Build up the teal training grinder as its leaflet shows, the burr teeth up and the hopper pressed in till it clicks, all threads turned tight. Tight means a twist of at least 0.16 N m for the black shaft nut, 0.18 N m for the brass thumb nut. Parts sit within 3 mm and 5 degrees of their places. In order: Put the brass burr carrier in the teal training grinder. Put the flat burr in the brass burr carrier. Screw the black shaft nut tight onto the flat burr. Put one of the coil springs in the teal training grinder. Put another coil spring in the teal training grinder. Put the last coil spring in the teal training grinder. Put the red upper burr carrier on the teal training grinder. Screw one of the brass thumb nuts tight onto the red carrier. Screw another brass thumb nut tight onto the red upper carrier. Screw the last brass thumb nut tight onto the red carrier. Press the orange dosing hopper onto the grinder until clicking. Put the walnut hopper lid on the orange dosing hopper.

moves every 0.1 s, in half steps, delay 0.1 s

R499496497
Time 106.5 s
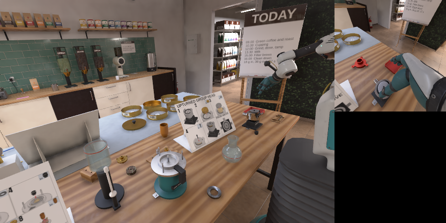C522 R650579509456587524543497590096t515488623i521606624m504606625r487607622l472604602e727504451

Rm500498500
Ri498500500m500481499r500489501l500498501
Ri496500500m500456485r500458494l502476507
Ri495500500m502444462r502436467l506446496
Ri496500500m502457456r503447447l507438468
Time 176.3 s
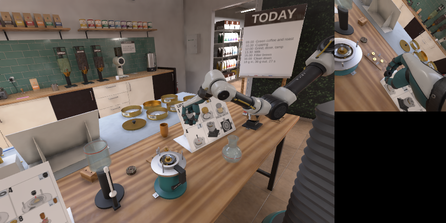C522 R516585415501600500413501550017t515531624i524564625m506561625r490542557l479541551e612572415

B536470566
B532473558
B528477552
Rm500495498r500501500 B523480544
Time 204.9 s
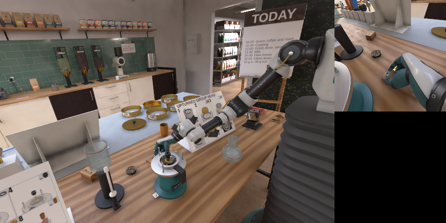C522 R477637418468578447414500551013t515527625i515566626m506544574r490541566l478540559e591583449

hold
R503498499
hold
hold
hold
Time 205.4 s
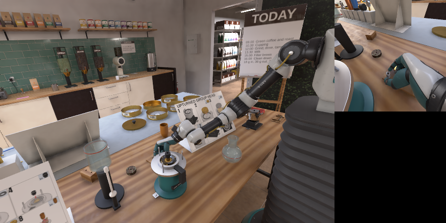C522 R476637417468578447414500551013t515527625i515566626m506544574r490541566l478540559e590583448

Rt500506500i500495500
hold
Rt500506500i500494500
Rt500506500i500494500
Rt500505500i501494500
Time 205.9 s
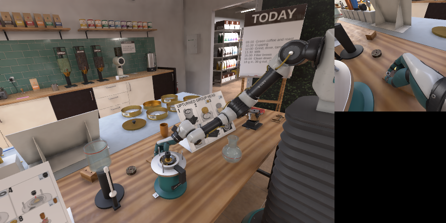C522 R476637417468578447414500551004t515533625i515561626m506544574r490541566l478540559e590583448

Rt501503499i501497499
Rt501504498i501496498m500500498r500500498l501500498
Rm500500497r500500497
R503484499l500500497
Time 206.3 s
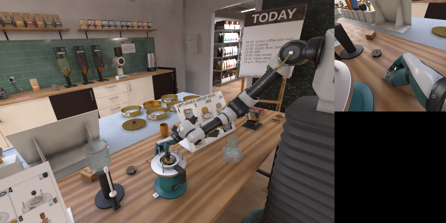C522 R476637417468578447414500551003t515534625i516560626m506544573r490541565l479540558e591583448

R503460499m500500497r500500498
R502432494
R506414485
R509404476
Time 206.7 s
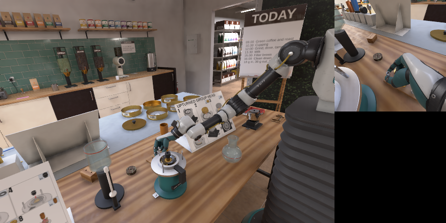C522 R477628417468578447414500551003t515534624i516560625m506544570r490540562l478540556e591582452

R509400469
R509398465501498498500
R509398465
R511398464
